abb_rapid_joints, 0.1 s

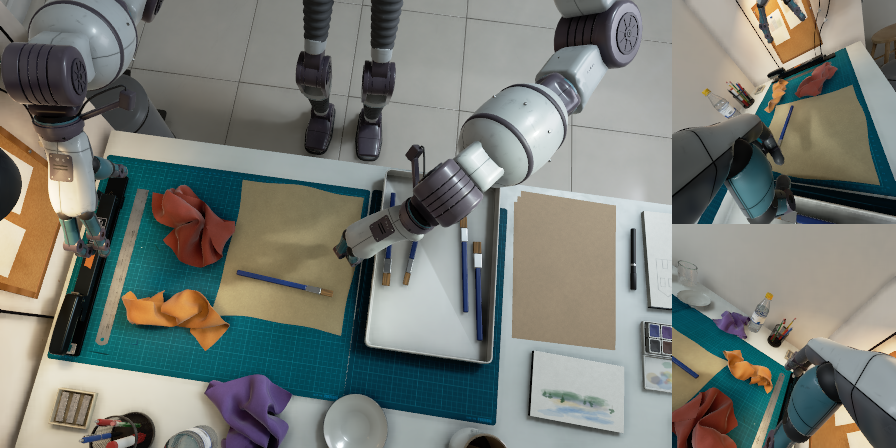R joints 37 27 -2 109 25 -91 10, 707 -339 226, 0 0 -100, 100 0 0, 119, tips 21 -14 152, 30 130 154, 6 130 155. L joints 48 37 -43 98 59 -63 -20, 676 114 83, 1 1 -100, -54 84 1, 8, tips 24 -38 133, 26 -78 135, 9 -54 92. Torso joints 530. Base. Camera 924 78 1038, -29 -3 -96, -14 99 1
T_ROB_R: MoveAbsJ [36.8,26.8,-2.5,109.1,24.9,-90.6,10.5], vmax, fine, tool0;
T_ROB_R: g_MoveTo 119.0;
T_ROB_R: Set_thumb [21.3,-13.6,151.9];
T_ROB_R: Set_index [30.0,129.6,153.6];
T_ROB_R: Set_middle [5.7,130.3,154.5];
T_ROB_L: MoveAbsJ [47.7,36.7,-43.1,97.9,59.2,-63.0,-20.5], vmax, fine, tool0;
T_ROB_L: g_MoveTo 7.5;
T_ROB_L: Set_thumb [23.9,-38.2,133.4];
T_ROB_L: Set_index [26.4,-78.3,135.2];
T_ROB_L: Set_middle [8.8,-53.9,92.4];
Set_torso [529.6];
Set_base [0.0,0.0,0.0];

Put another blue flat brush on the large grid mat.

T_ROB_R: Set_index [30.0,129.5,153.6];
T_ROB_R: Set_middle [5.7,130.2,154.5];
T_ROB_L: MoveAbsJ [47.8,39.5,-43.0,96.7,67.8,-63.8,-31.9], vmax, fine, tool0;
T_ROB_L: g_MoveTo 7.8;
T_ROB_L: Set_thumb [23.9,-38.0,133.5];
T_ROB_L: Set_index [26.4,-78.4,135.2];
T_ROB_L: Set_middle [8.8,-54.1,92.1];
Set_base [0.1,0.2,0.0];
